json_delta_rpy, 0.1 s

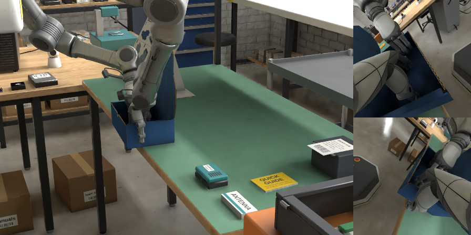R 441 -92 811, -1 -14 -99, 6 99 -14, 32, tips 15 26 134, 25 74 135, 7 75 135, -11 75 131. L 479 62 798, 0 -1 -100, 3 100 -1, 82, tips 11 -2 134, 25 -100 136, 6 -101 135, -11 -100 132. Base. Camera -53 -1641 1477, 35 87 -35, 93 -38 -2

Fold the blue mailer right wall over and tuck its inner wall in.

{"right": {"position": {"x": -1.4, "y": 1.5, "z": 8.6}, "rotation": {"roll": 2.5, "pitch": -0.2, "yaw": 0.0}, "index": {"index_x": 0.0, "index_y": 1.1, "index_z": 0.0}, "middle": {"middle_x": 0.0, "middle_y": 0.9, "middle_z": 0.0}}, "left": {"grip": 0.81}}
